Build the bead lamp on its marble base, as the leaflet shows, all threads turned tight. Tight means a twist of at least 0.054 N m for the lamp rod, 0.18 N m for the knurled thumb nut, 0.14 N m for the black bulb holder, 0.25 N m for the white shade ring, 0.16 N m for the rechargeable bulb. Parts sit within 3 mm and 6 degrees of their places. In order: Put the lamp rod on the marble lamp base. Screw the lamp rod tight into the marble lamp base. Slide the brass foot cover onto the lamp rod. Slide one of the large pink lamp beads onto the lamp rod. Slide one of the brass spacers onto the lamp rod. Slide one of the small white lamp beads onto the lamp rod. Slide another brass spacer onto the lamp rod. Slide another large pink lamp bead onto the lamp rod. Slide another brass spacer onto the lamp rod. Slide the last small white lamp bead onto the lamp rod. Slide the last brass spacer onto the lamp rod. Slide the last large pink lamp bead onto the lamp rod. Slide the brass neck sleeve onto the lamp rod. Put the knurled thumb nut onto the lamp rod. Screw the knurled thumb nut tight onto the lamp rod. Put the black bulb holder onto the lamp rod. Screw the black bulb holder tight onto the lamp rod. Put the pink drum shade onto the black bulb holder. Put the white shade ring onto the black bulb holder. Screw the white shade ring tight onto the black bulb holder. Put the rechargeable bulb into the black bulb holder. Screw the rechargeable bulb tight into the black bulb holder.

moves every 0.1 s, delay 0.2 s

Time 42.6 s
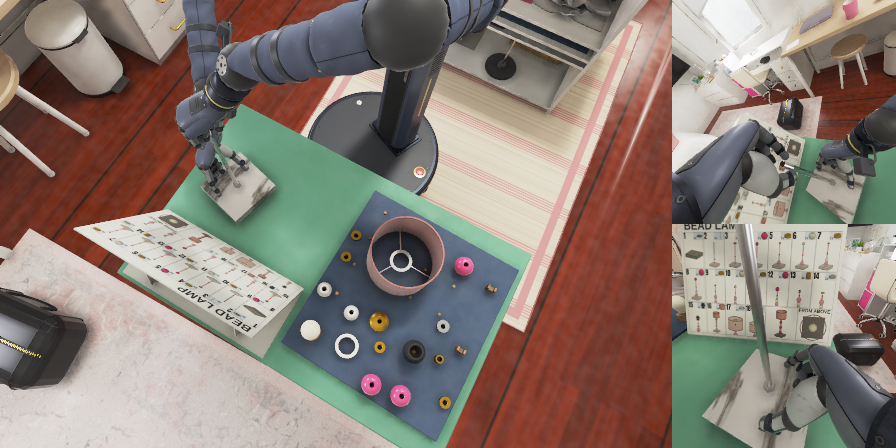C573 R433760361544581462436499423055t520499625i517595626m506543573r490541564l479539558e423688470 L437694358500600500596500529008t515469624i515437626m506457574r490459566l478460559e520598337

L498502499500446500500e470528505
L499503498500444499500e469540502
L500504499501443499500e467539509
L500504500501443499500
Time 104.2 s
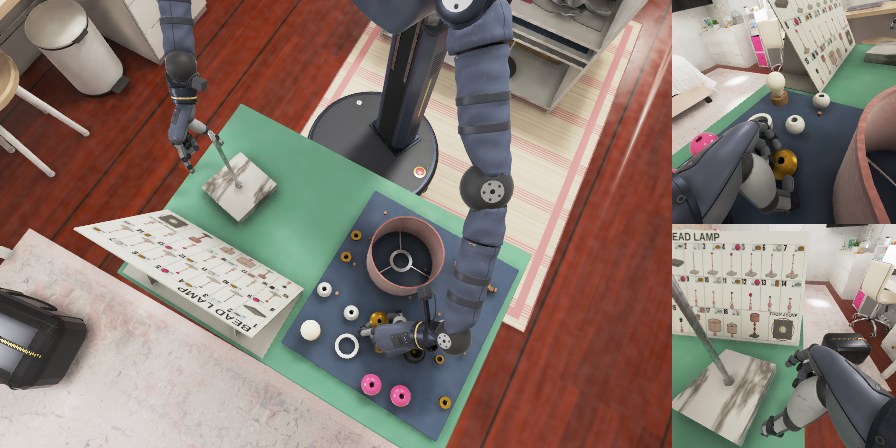C573 R417753374544582463436500423060t515496625i515597625m506543575r490541566l478539559e414672478 L528768272483591539592500539025t516481606i517426608m507456571r490460563l479461557e571685325

L492469507t500493499i501507498m500500497r500500497l500500498
L483464515
L474462524500499500500t500492498i501508497m500500497r500499497l500500498
L467463530e526463497
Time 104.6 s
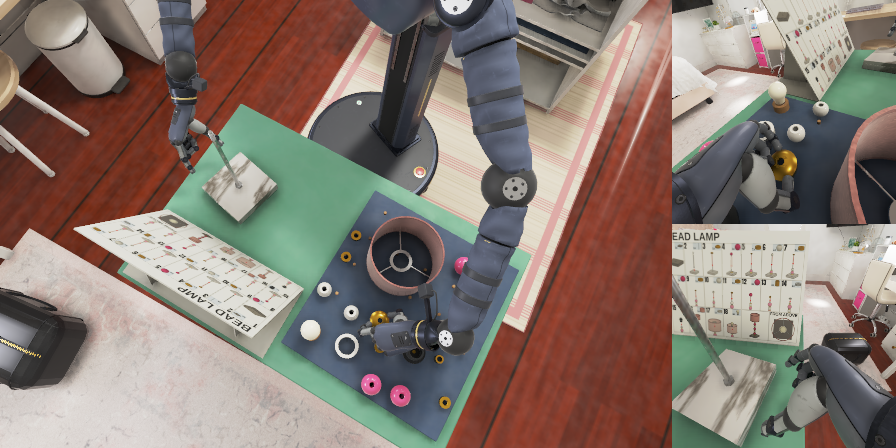C573 R417753374544582463436500423060t515496625i515597625m506543575r490541566l478539559e414672478 L527760273484591539592500539024t516481607i516426608m507456567r490460560l479460555e582679324

L463463534
L462463534500499501500m500499498r499499498l500499499
L462463534
L462463534
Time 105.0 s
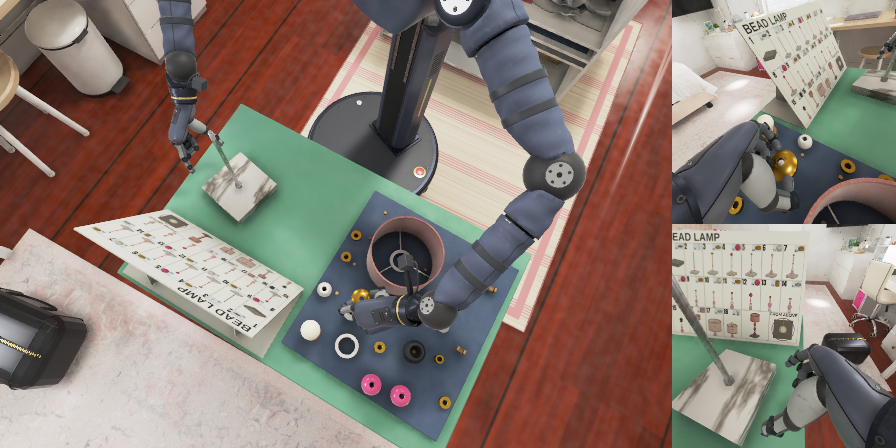C573 R417753374544582463436500423060t515496625i515597625m506543575r490541566l478539559e414672478 L514744284484591538592500540024t516481607i516426608m507456565r491459558l479460553e593664323

L462464534501499500500r500499499l500499499
L462465534
L461466534
L461467534501499501500
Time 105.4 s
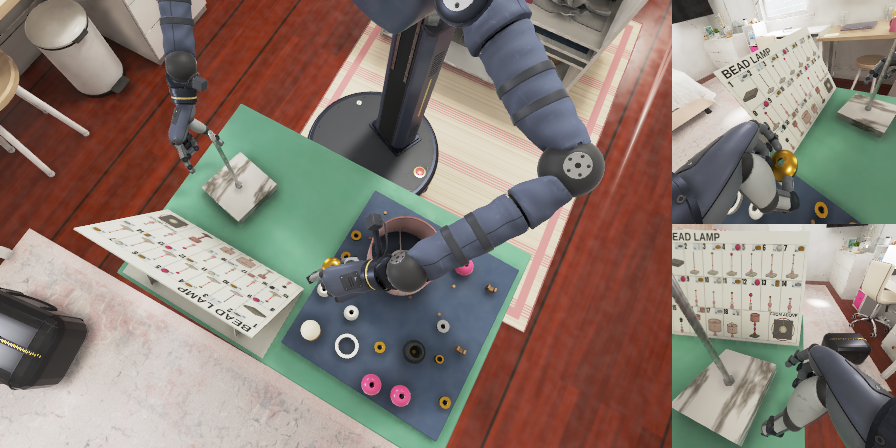C573 R417753374544582463436500423060t515496625i515597625m506543575r490541566l478539559e414672478 L498728299483591538591500541025t516481607i516426608m507455563r490458556l478459552e595658322

L461468535
L461468535500499500500
L460469536500499500500e472506491
L459470536e465505490
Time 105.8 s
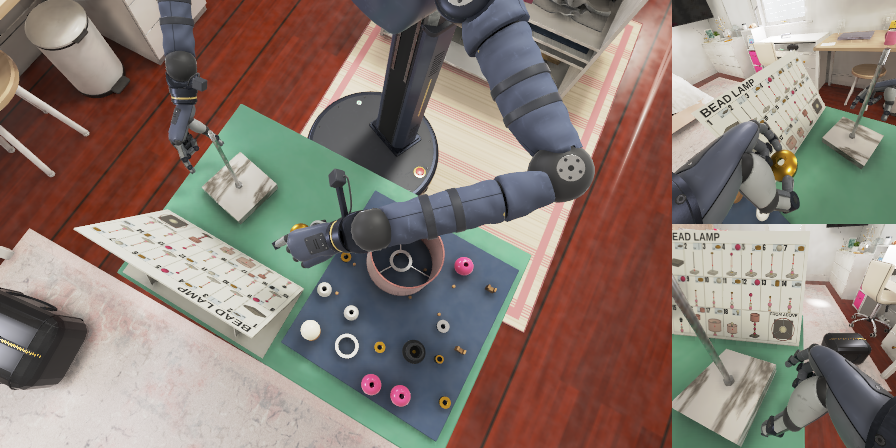C573 R417753374544582463436500423060t515496625i515597625m506543575r490541566l478539559e414672478 L481713314482591539591500542025t516481607i516426608m507455563r490457556l478458551e590658320

L459471536500499500500e461507491
L460472536500498500500
L460472536
L461473536
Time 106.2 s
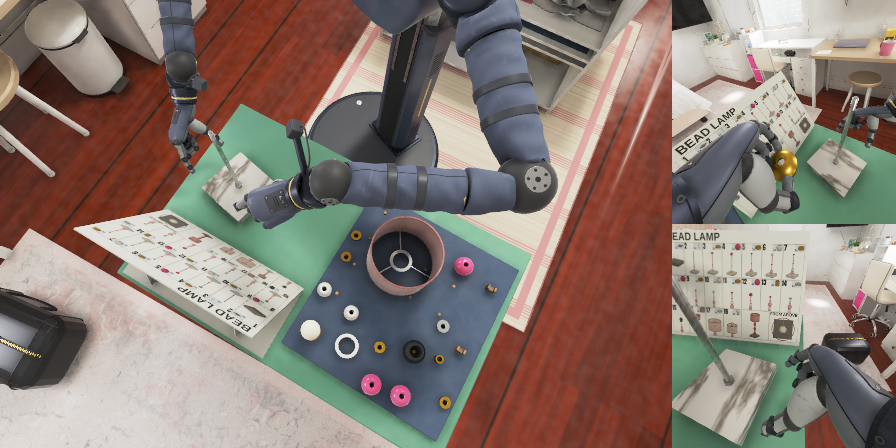C573 R417753374544582463436500423060t515496625i515597625m506543575r490541566l478539559e414672478 L464700329482591538590500543025t516481607i516426608m507455563r490457556l478458551e575662316

L465478533500499500500
L472485528
L481496523
L488505519
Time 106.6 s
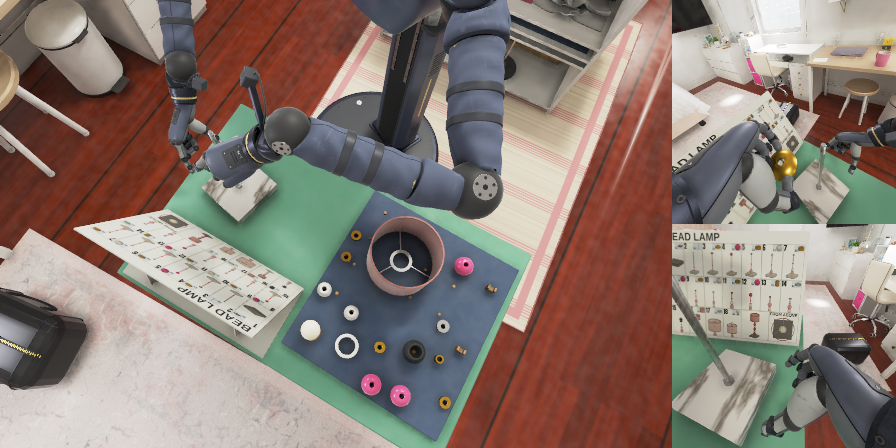C573 R417753374544582463436500423060t515496625i515597625m506543575r490541566l478539559e414672478 L447689344481591538589500545025t516481607i516426608m507455563r490457556l478458551e555664315

L494507511
hold
hold
hold
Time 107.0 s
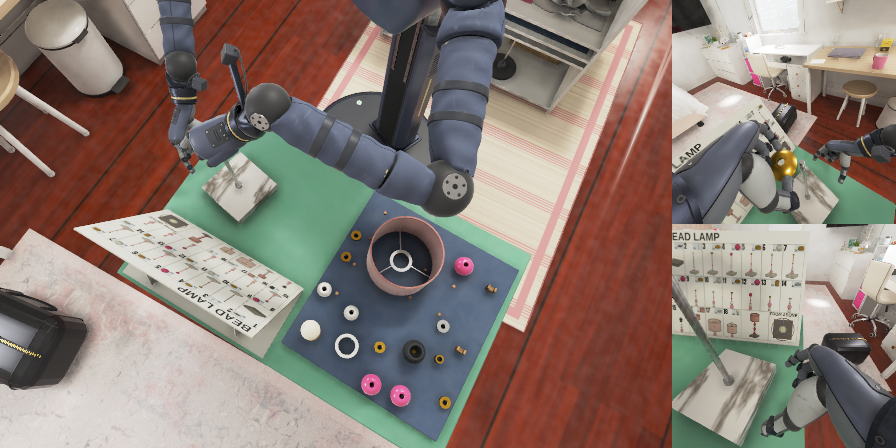C573 R417753374544582463436500423060t515496625i515597625m506543575r490541566l478539559e414672478 L441689352481591538589500545025t516481607i516426608m507455563r490457556l478458551e546666316

L497501509
L494502516
L492505518e488500502
L493507515
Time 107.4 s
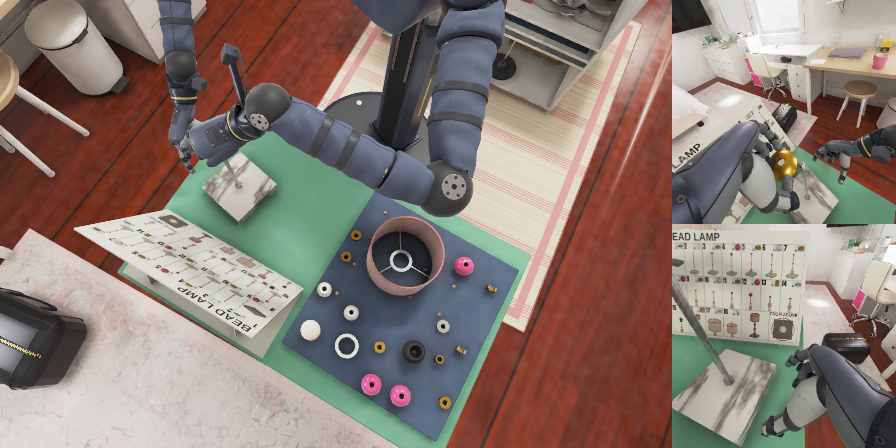C573 R417753374544582463436500423060t515496625i515597625m506543575r490541566l478539559e414672478 L441689353481591538589500545025t516481607i516426608m507455563r490457556l478458551e545666317

L497509509
L500511503
L500511500
L500509500
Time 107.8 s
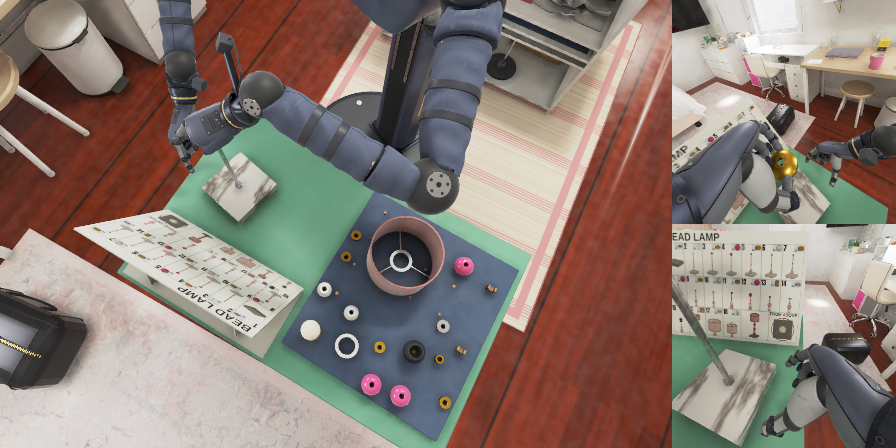C573 R417753374544582463436500423060t515496625i515597625m506543575r490541566l478539559e414672478 L438692359481591538589500545025t516481607i516426608m507455563r490457556l478458551e541668318

L500508501
L500507500
hold
hold
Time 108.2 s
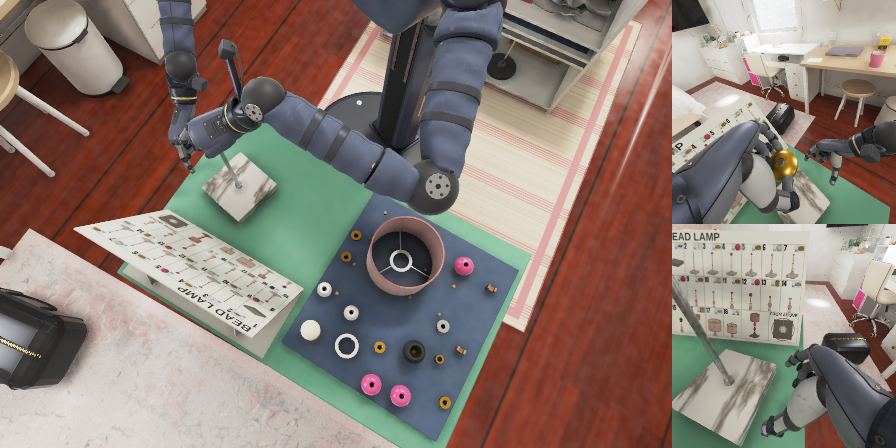C573 R417753374544582463436500423060t515496625i515597625m506543575r490541566l478539559e414672478 L438695359481591538589500545025t516481607i516426608m507455563r490457556l478458551e542670318

hold
hold
L500495501
L501488501
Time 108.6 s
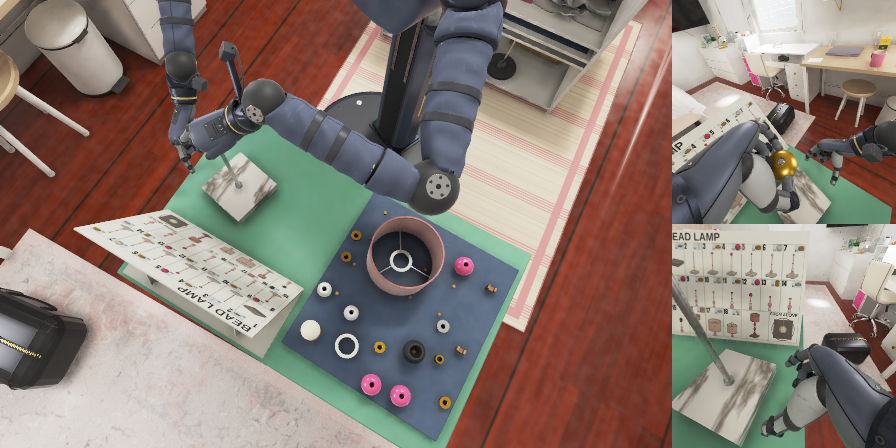C573 R417753374544582463436500423060t515496625i515597625m506543575r490541566l478539559e414672478 L438696359481591538589500545025t516480607i516426608m507455563r490457556l478458551e542670318

L501484501
L501485499
L504489493
L507495486
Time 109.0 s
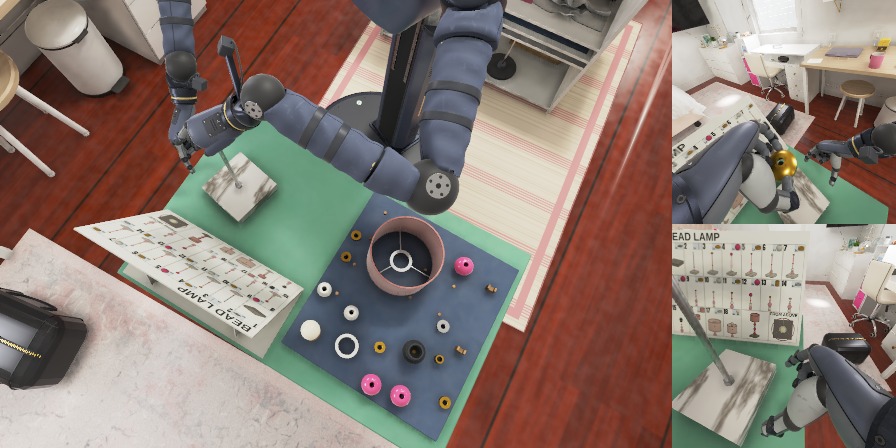C573 R417753374544582463436500423060t515496625i515597625m506543575r490541566l478539559e414672478 L438692359481591538589500545025t516480607i516426608m507455563r490457556l478458551e541668318

L508498483
L508500485
L505501492
hold
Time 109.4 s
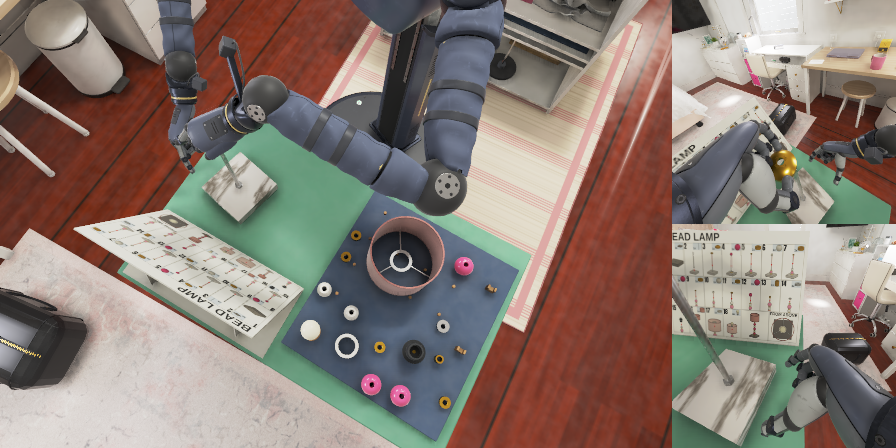C573 R417753374544582463436500423060t515496625i515597625m506543575r490541566l478539559e414672478 L440689354481591538589500545025t516480607i516426608m507455563r490457556l478458551e544666317

hold
L496501508
L492502515
L491504517
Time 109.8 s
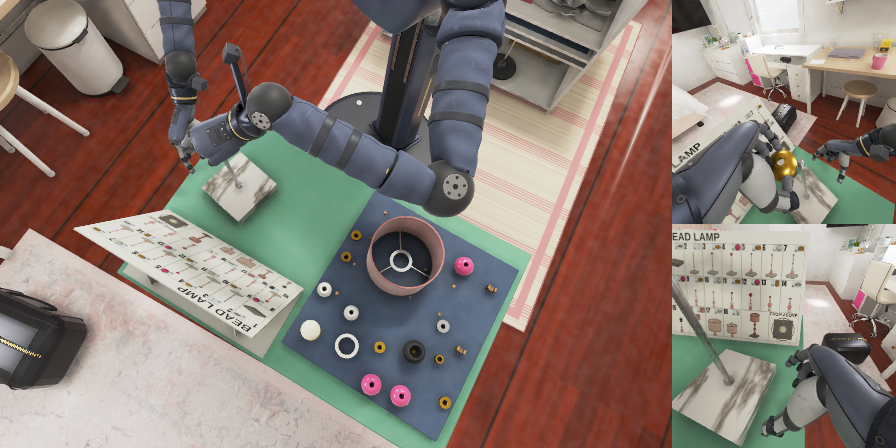C573 R417753374544582463436500423060t515496625i515597625m506543575r490541566l478539559e414672478 L441689352481591538589500545025t516480607i516426608m507455563r490457556l478458551e545666317

L492507514
L495510508
L499512503e499502501
L501511500e501500500
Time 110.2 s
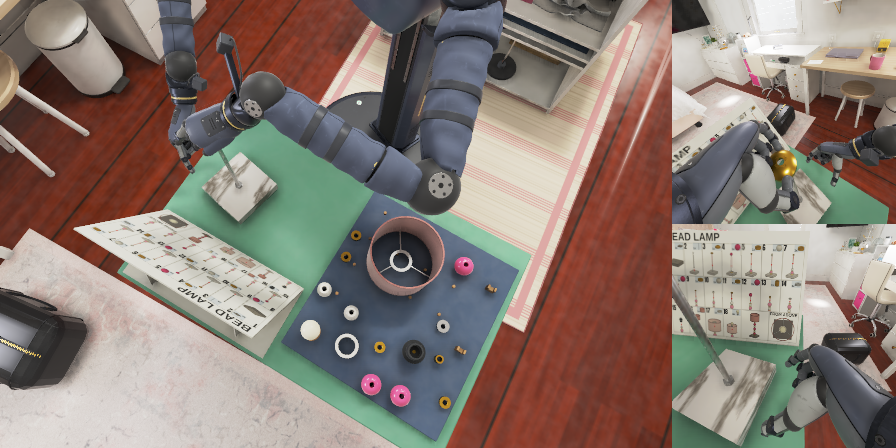C573 R417753374544582463436500423060t515496625i515597625m506543575r490541566l478539559e414672478 L438690358481591538589500545025t516480607i516426608m507455563r490457556l478458551e541668318

L501508500
L500507500
L500507500
L500505500
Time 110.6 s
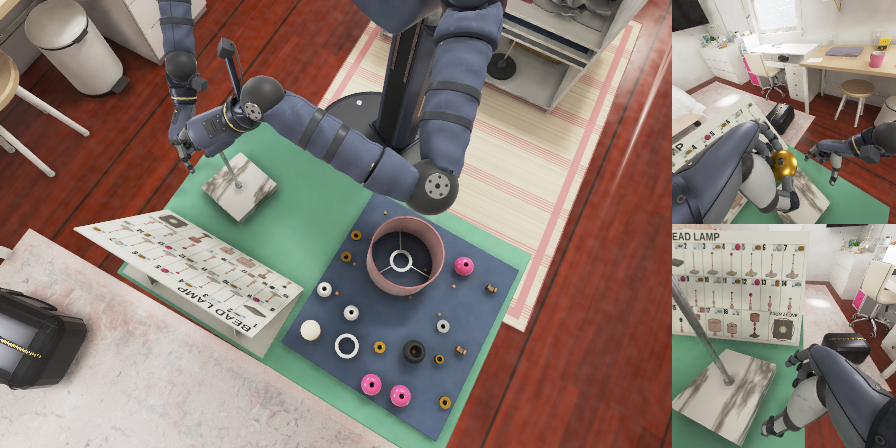C573 R417753374544582463436500423060t515496625i515597625m506543575r490541566l478539559e414672478 L438695359481591538589500545025t516480607i516426608m507455563r490457556l478458551e541669318

hold
hold
Lt502492497i501507498
hold
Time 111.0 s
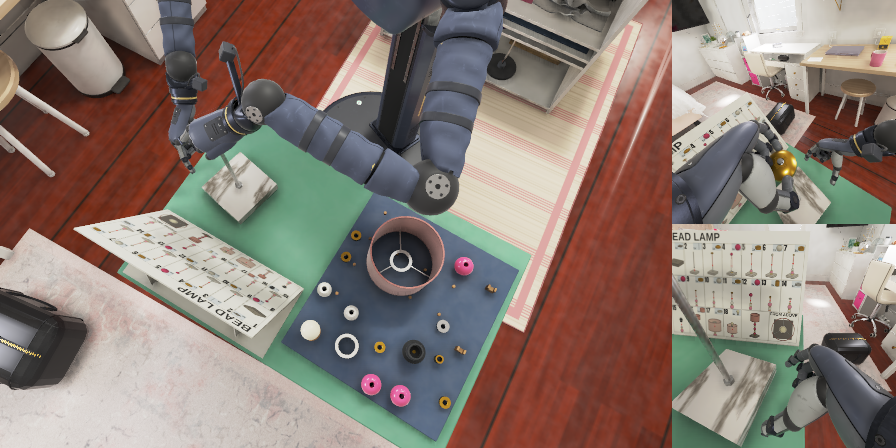C573 R417753374544582463436500423060t515496625i515597625m506543575r490541566l478539559e414672478 L438696359481591538589500545025t516480607i516426608m507455563r490457556l478458551e541670318

hold
L500510500
L500521500
L500533501
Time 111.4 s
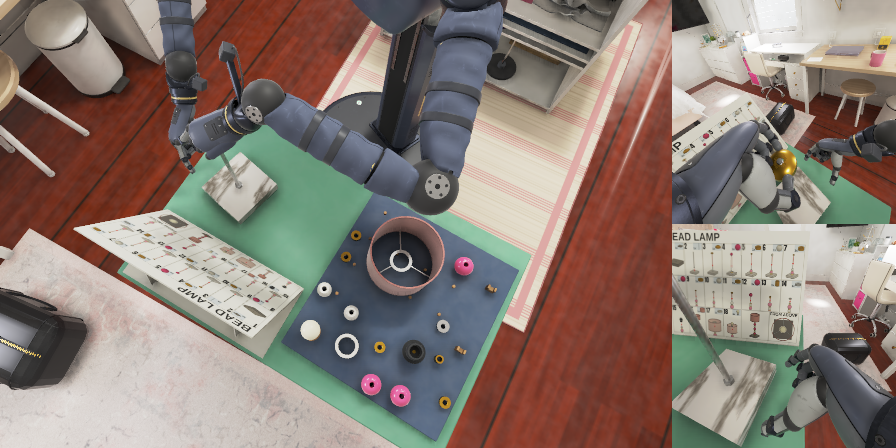C573 R417753374544582463436500423060t515496625i515597625m506543575r490541566l478539559e414672478 L438696359481591538589500545024t517480606i516426608m507455563r490457556l478458551e541670319

L500541501
L500548500t499493498
L500552500e505518508
L500553501e504517508
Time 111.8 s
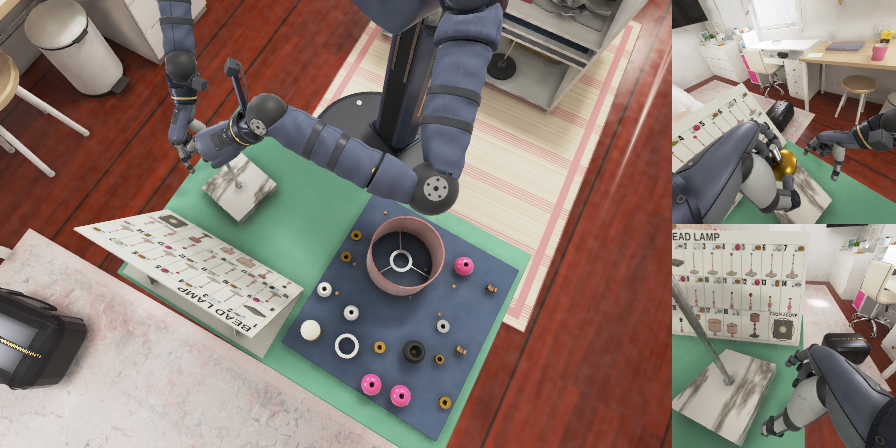C573 R417753374544582463436500423060t515496625i515597625m506543575r490541566l478539559e414672478 L438711359481591538589500545024t518480606i516425608m507455563r490457556l478458551e544678321

L500552500
L500552500
L500553500
L500551501
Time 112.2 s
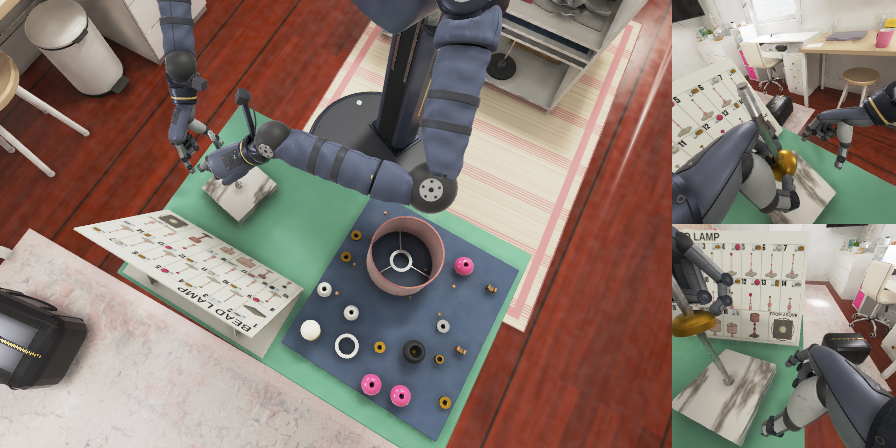C573 R417753374544582463436500423060t515496625i515597625m506543575r490541566l478539559e414672478 L438734359481591538589500545024t516480606i516426608m507455563r490457556l478458551e545686326

L500547501
L500538500e497511509
L501528500
L500518500
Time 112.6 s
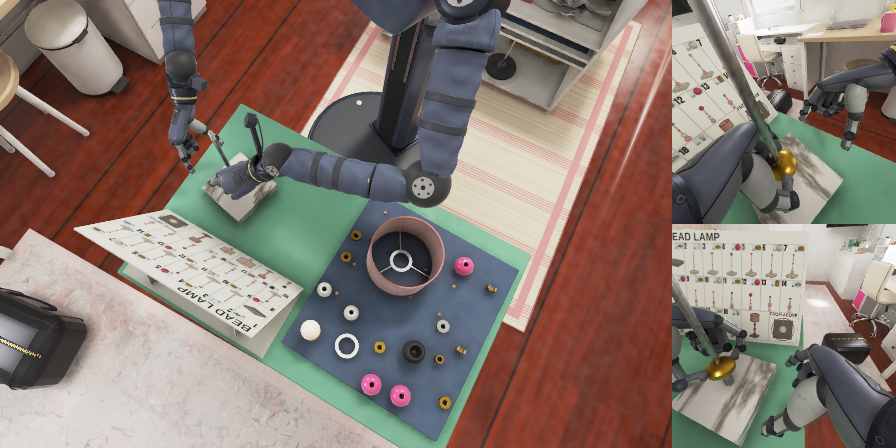C573 R417753374544582463436500423060t515496625i515597625m506543575r490541566l478539559e414672478 L438752359481591538589500545024t516480606i516426608m507455563r490457556l478458551e545693330

L500512500
L500507500
hold
hold
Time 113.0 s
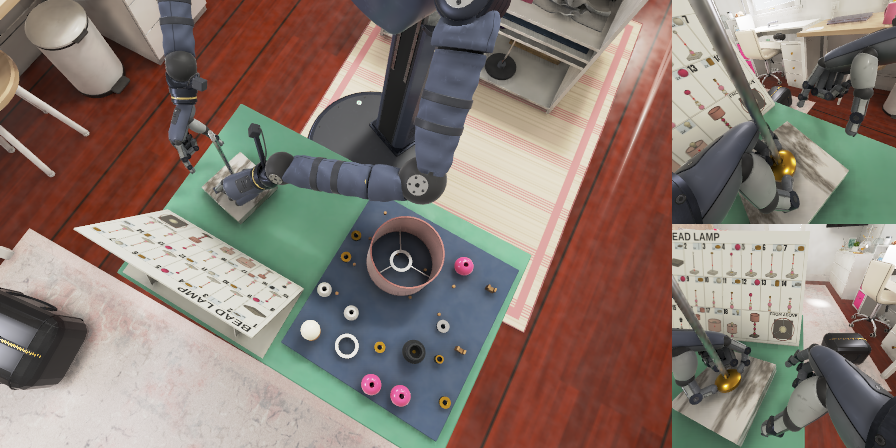C573 R417753374544582463436500423060t515496625i515597625m506543575r490541566l478539559e414672478 L438761359481591538589500545024t516480606i516425608m507455563r490457556l478458551e544696333

hold
Lt500497499i500504499
Lt499500500i500501500
L500500500500499500500t500502500i500498500
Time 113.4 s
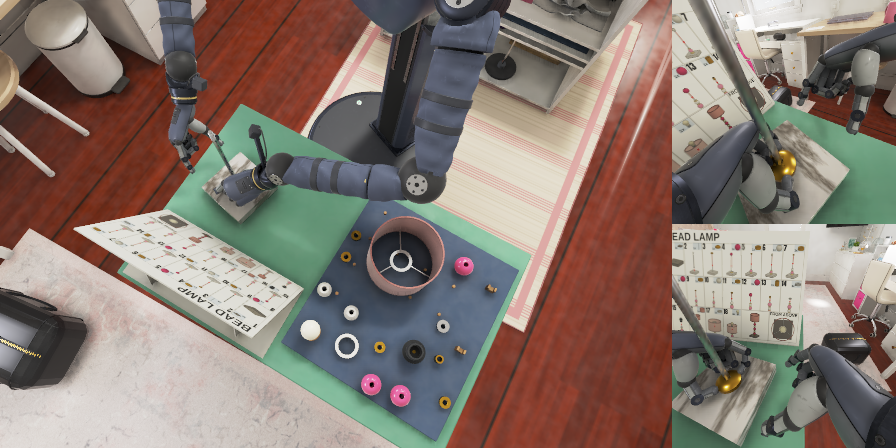C573 R417753374544582463436500423060t515496625i515597625m506543575r490541566l478539559e414672478 L438762359481591538589500545024t516480606i516426608m507455563r490457556l478458551e544696333

Lt499503500i499497500
Lt500505501i499495501m500500501r500500501l500500501
L501500499t499508506i499493506m500501505r500500503l500502504
L504495493m500502507r500501504l500501503
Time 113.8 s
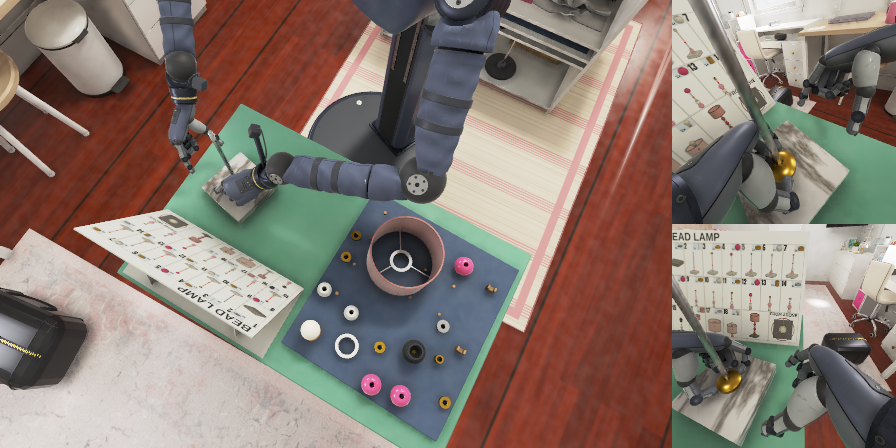C573 R417753374544582463436500423060t515496625i515597625m506543575r490541566l478539559e414672478 L438762359481591537589500546027t516481606i516424608m507455563r490457556l478458551e544696333

L508488485t500504505m500501507r500502507l501502505
L511483478m500500506r500501504l500500503
L513480475r500499503l500500503
L511482478r500500502l500500502
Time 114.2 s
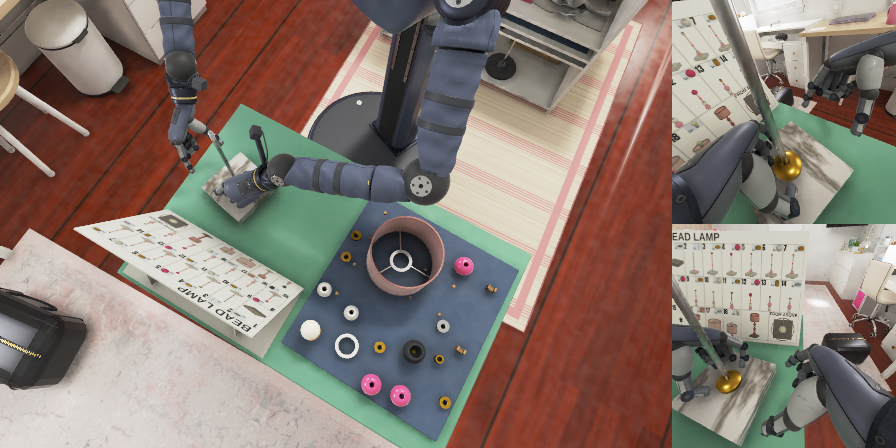C573 R417753374544582463436500423060t515496625i515597625m506543575r490541566l478539559e414672478 L439759356481591537589500546037t515489612i515417614m507457570r490459560l478460555e546694331

L509487484m500500501r500501503
L504494492
L501499497l501500501
hold
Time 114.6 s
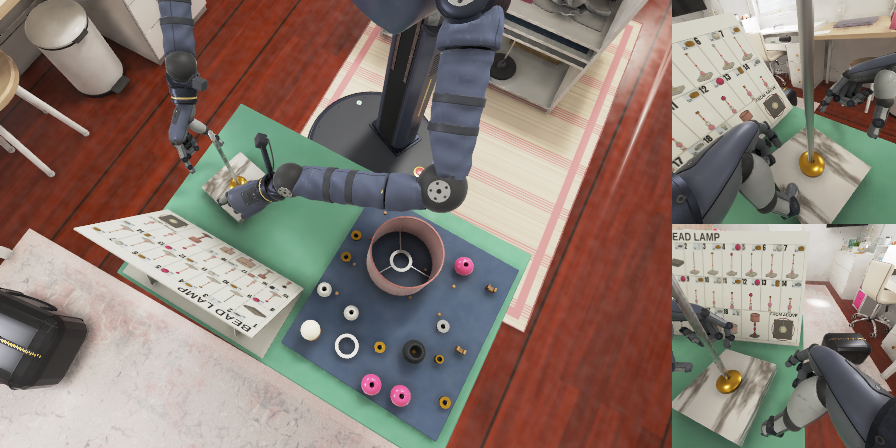C573 R417753374544582463436500423060t515496625i515597625m506543575r490541566l478539559e414672478 L444751347480591537589500546037t515489613i515417614m507457573r490459564l478460558e552687325

hold
Lt500501501i500499502
Lt500505505i499494506
Lt503512510i500486510
Lt500518509i501481507
Lt498517505i501485503
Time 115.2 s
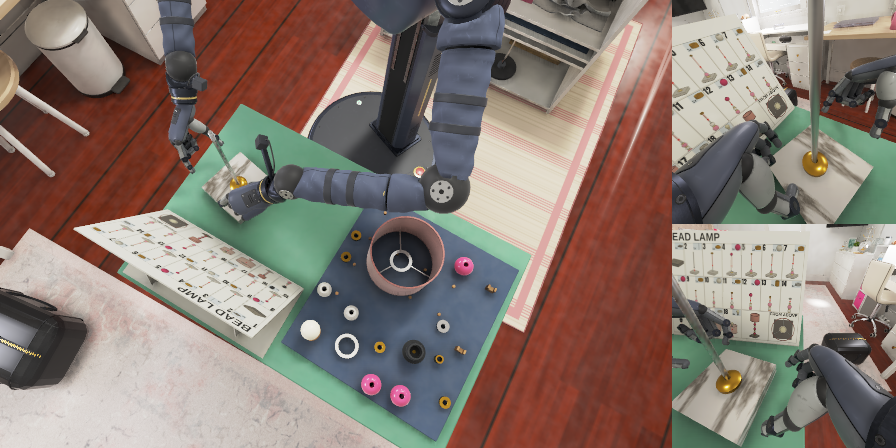C573 R417753374544582463436500423060t515496625i515597625m506543575r490541566l478539559e414672478 L444751346481591537589500546040t515491615i515415617m507457574r490460566l479460559e552687325

Lt501510501
Lt499505499
hold
Lt499501500
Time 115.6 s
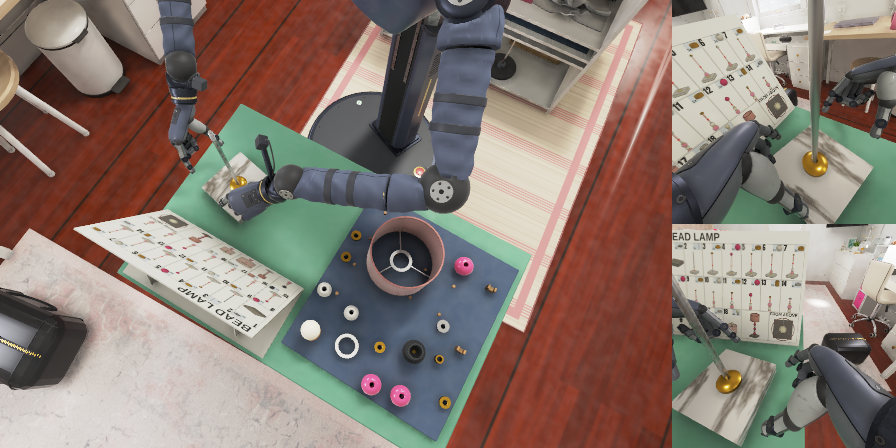C573 R417753374544582463436500423060t515496625i515597625m506543575r490541566l478539559e414672478 L444751346481591537589500546070t515511623i515394624m507457574r490460566l479460559e552687325

L504500495500498500500t500489501i500508502
L512499487500495500500i500511502
L521497476501492501500t500487501i500515501
L530495466501488501500t500488500i500512500e532488493
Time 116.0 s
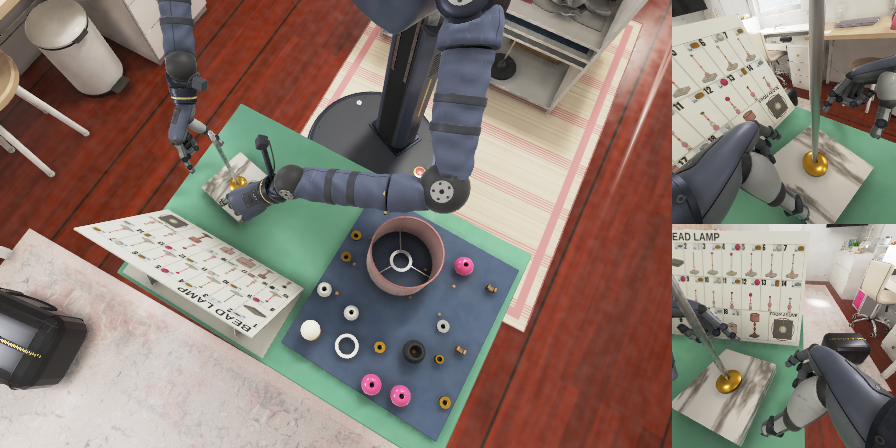C573 R417753374544582463436500423060t515496625i515597625m506543575r490541566l478539559e414672478 L445750345480591537588500548063t515506624i515399625m507457574r490460566l479460559e554686325

L536494459501486501500t500489500i500511500
L538494456501485501500t500495500i500503500
L539494455501484500500t500491500i500508500m500500498r500500498l500500499
L540494455500484500500t500499500i500501500m500500501r500500501l500501501
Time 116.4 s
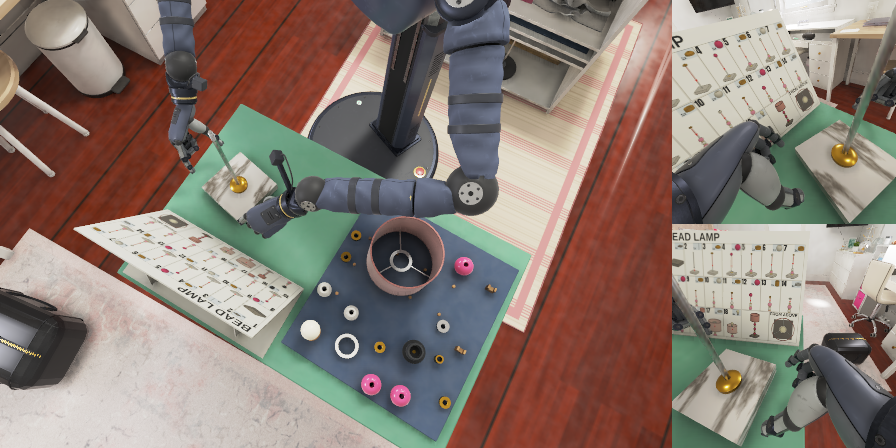C573 R417753374544582463436500423060t515496625i515597625m506543575r490541566l478539559e414672478 L456748332473590534580501560043t516493624i515413625m507457574r490460566l479460559e566683323

L540494454500484501500t500494500i500505500m499500500r500500499l500501500
L540495454501484501500t500501500i500499500m499500501r500500501l500500501
L540496454501483501500e526478500
L540497455500483501500
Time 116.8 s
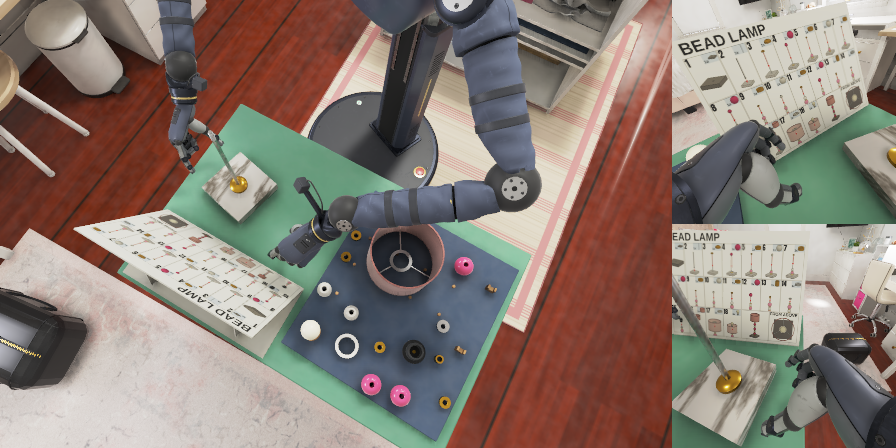C573 R417753374544582463436500423060t515496625i515597625m506543575r490541566l478539559e414672478 L473745312465590528563501578036t515488625i515418626m506457574r490460566l479461559e581676323

L539498455500484501500
L540499454501484500500
L540499454501484501500
L540501454500484501500
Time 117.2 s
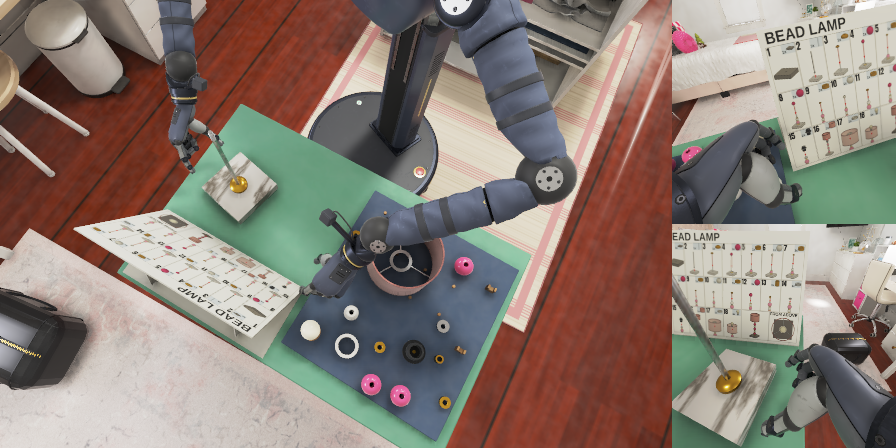C573 R417753374544582463436500423060t515496625i515597625m506543575r490541566l478539559e414672478 L492743290457589518540501592036t515489625i515418626m506457574r490460566l478461560e593666323

L539502454500484501500
L539502454500483501500
L540503454500483500500
L540503455500484500500
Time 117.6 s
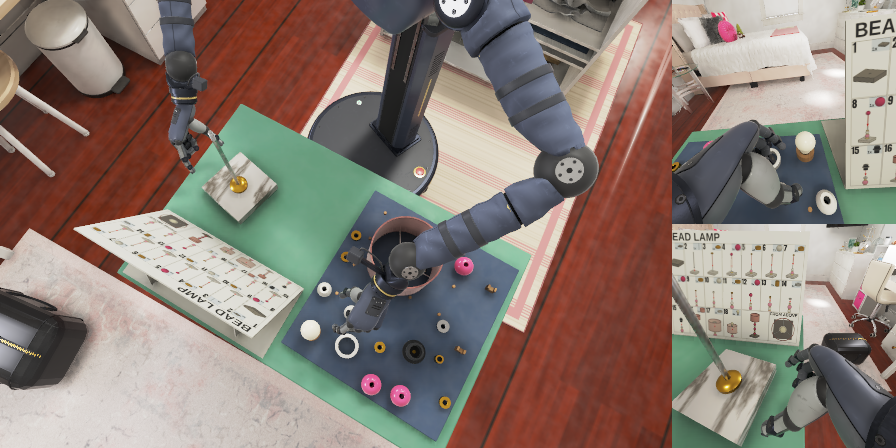C573 R417753374544582463436500423060t515496625i515597625m506543575r490541566l478539559e414672478 L507743272453588509520500598037t515489625i515417626m506457574r490460566l478461560e596663324

L539503455499484501500e498498498
L539504454499483501500
L536504456500484501500
L533505461500486500500
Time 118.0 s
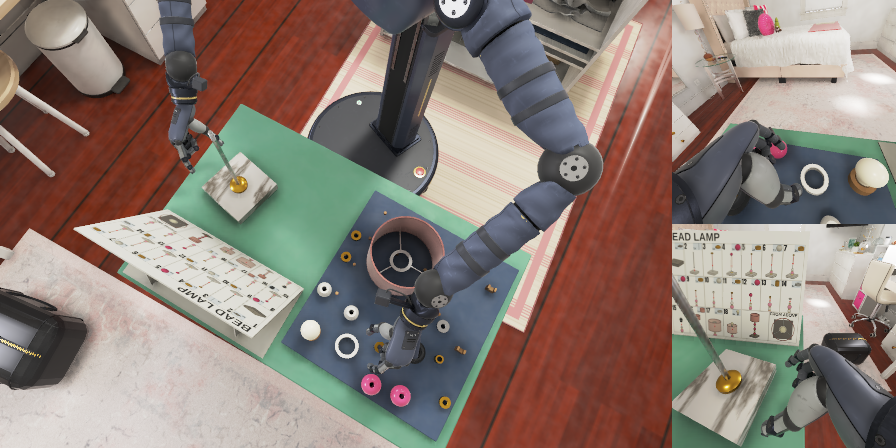C573 R417753374544582463436500423060t515496625i515597625m506543575r490541566l478539559e414672478 L524744252451587498495500600037t515489625i515417626m506457574r490460566l478461560e597662324

L524509472500490500500
L513516486500494500500
L504516495
L501509498
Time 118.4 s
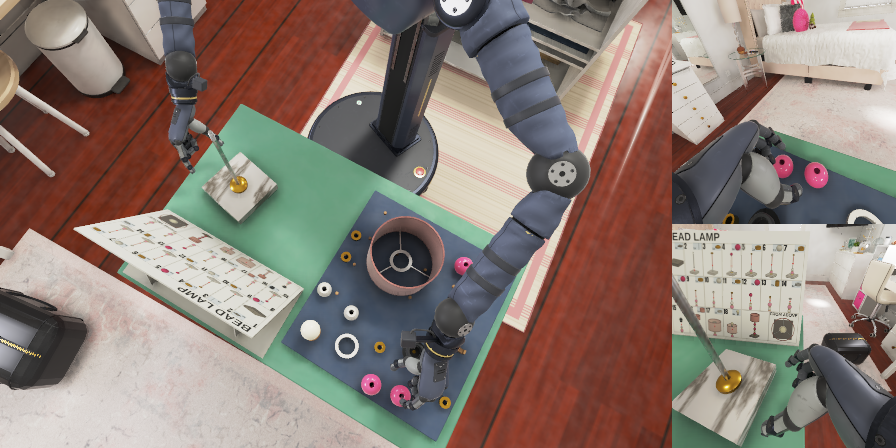C573 R417753374544582463436500423060t515496625i515597625m506543575r490541566l478539559e414672478 L538746234451587488475499597037t515489625i515417626m506457574r490460566l478461560e592667323

L500503499
L500501500
hold
hold
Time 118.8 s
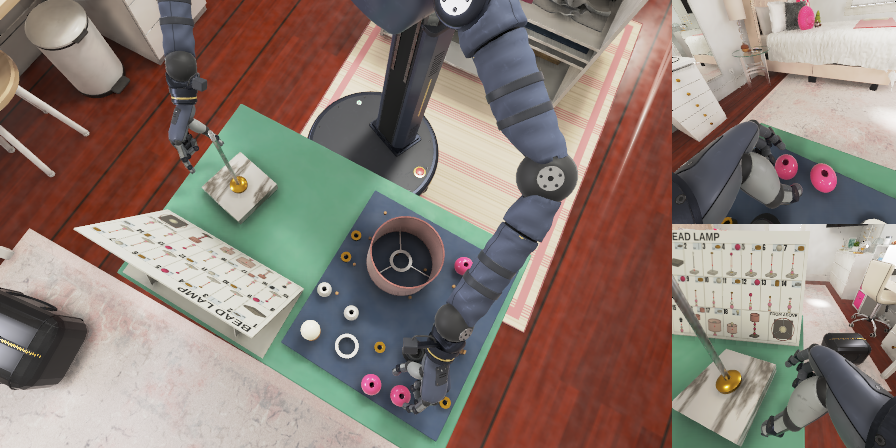C573 R417753374544582463436500423060t515496625i515597625m506543575r490541566l478539559e414672478 L539750234452587487474500596037t515489625i515417626m506457574r490460566l478461560e591669323

L502509494
L504516488
L502520489
L502520493
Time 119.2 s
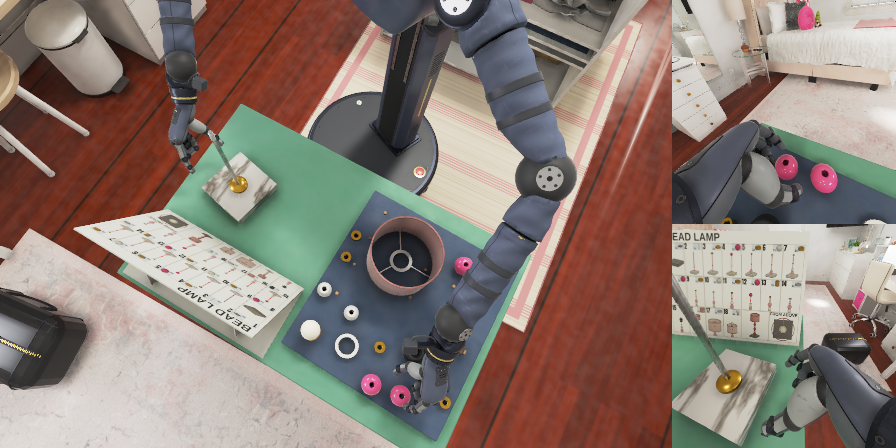C573 R417753374544582463436500423060t515496625i515597625m506543575r490541566l478539559e414672478 L539751233452587487474500596037t515489625i515417626m506457574r490460566l478461560e590670323

L501520497
L501518499
L500512499
hold
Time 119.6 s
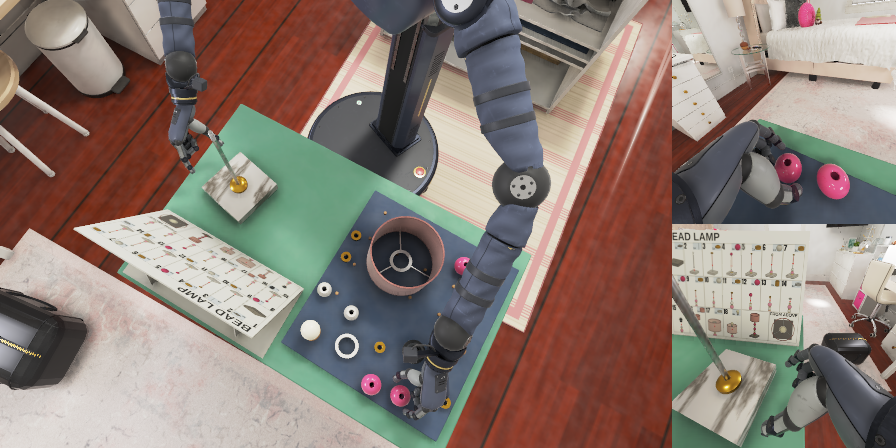C573 R417753374544582463436500423060t515496625i515597625m506543575r490541566l478539559e414672478 L540759230452587487474500596037t515489625i515417626m506457574r490460566l478461560e582676323

hold
hold
hold
hold
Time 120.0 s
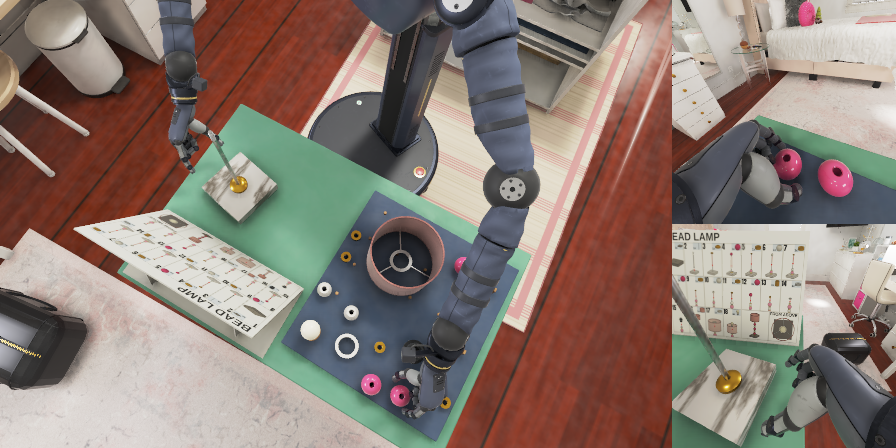C573 R417753374544582463436500423060t515496625i515597625m506543575r490541566l478539559e414672478 L540762230452587487474500596037t515489625i515417626m506457574r490460566l478461560e579678323

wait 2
L500501499t500495500i500505500
hold
Li500505500
Lt500496500i500505500
Li500505500
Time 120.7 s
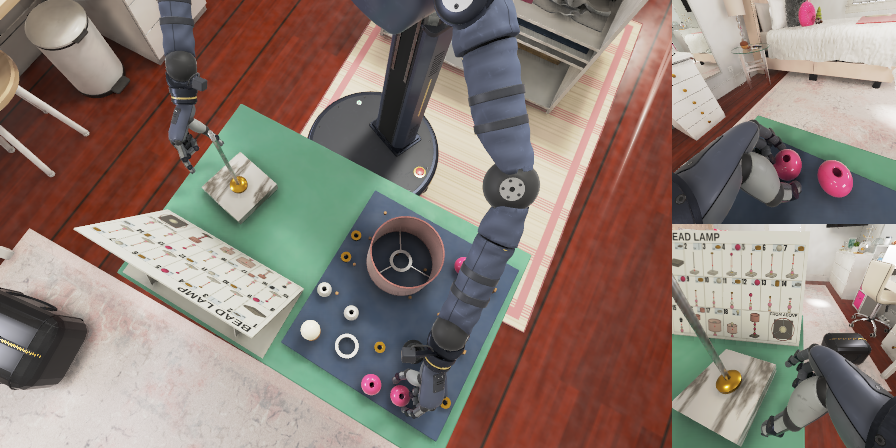C573 R417753374544582463436500423060t515496625i515597625m506543575r490541566l478539559e414672478 L540762230452587487474500596030t516484625i515422626m506457574r490460566l478461560e579678323

Lt500496500i500505500
Lt500499500i500502500
Lt500494499i501506499m501500499r500500499l500500499
Lt500490498i501511498m501500497r500500497l501500497
L501500499t500487497i501513497
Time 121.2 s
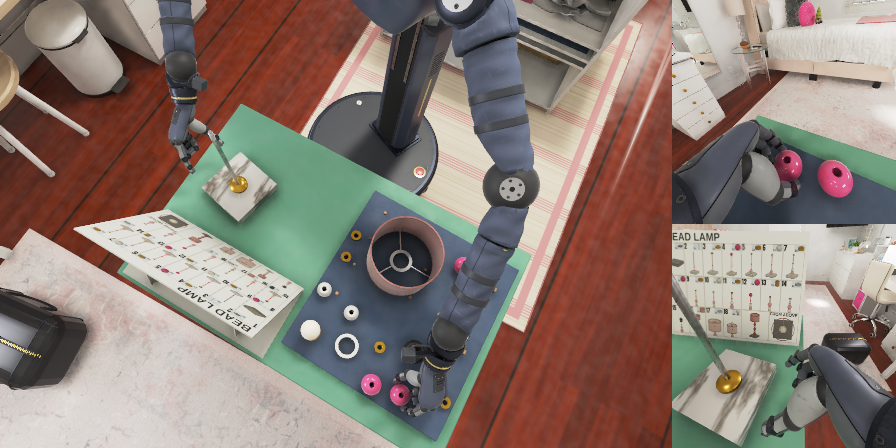C573 R417753374544582463436500423060t515496625i515597625m506543575r490541566l478539559e414672478 L540762230452587487474500596027t516483625i515425626m506457574r490460566l478461560e579678323

L500489499t501488498m500500497r500500497l501499497e509486497
L499477501t501487498i501514498m500500497r500500497l501500498
L492472510500501500500i501513498m500500497l500500498
L484473519m500500497r500500497l500500498
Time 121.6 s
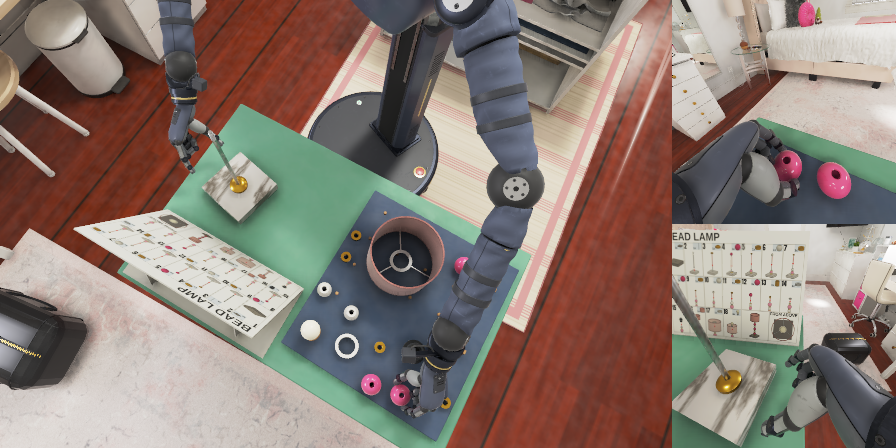C573 R417753374544582463436500423060t515496625i515597625m506543575r490541566l478539559e414672478 L539758229452587487474500596025t515482624i515426625m507457570r490460563l479460556e580676322

L475473526500502500500
L467473535500503500500m500500497r500499497l500499498
L461474542500504500500
L460474544500504501500
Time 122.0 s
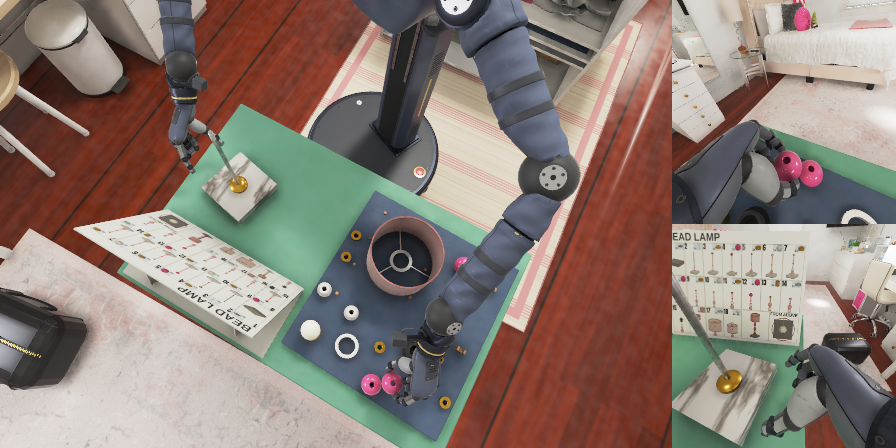C573 R417753374544582463436500423060t515496625i515597625m506543575r490541566l478539559e414672478 L530745240452587488476500597025t515481624i515427625m507457566r490460559l479460554e593666323

L460474544500504501500m500499498r499499498l500499498
L460475544501504500500
L460476544501504500500
L461475544501504500500m500499499r500498499e496497497
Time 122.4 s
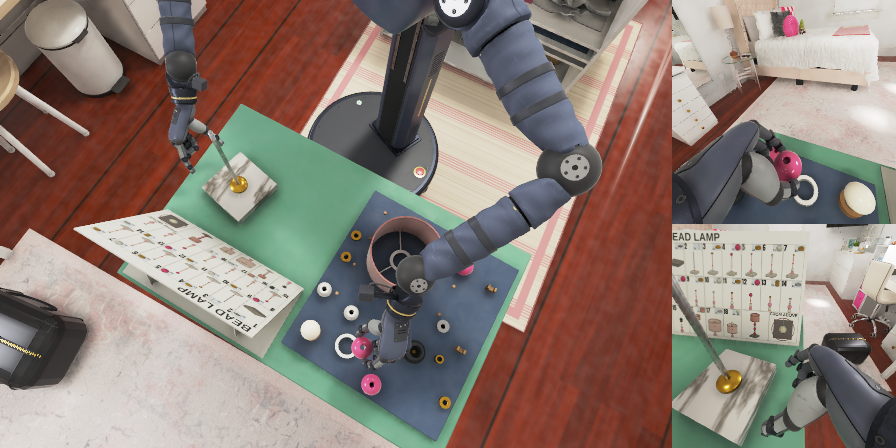C573 R417753374544582463436500423060t515496625i515597625m506543575r490541566l478539559e414672478 L515734257451586490481501598025t515482624i515427625m507456564r490459557l478459552e597662324

L462475545501504500500e493499496
L463474546500504500500
L464475547500504500500
L465475547501504500500
